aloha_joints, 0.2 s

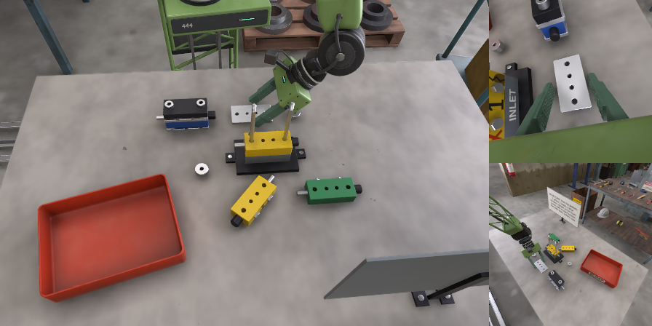R joints -18 35 118 -46 58 -29, 690 44 13, -8 -67 -74, -99 12 0, 60. Torso joints 631. Base. Camera 1205 -108 638, -52 13 -85, 21 98 3
[-0.305, 0.606, 2.065, -0.808, 1.007, -0.511, 0.57, 0.631, 0.000, 0.000, 0.000]

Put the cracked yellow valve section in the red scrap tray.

[-0.316, 0.594, 2.052, -0.790, 1.027, -0.527, 0.57, 0.631, 0.000, 0.000, 0.000]
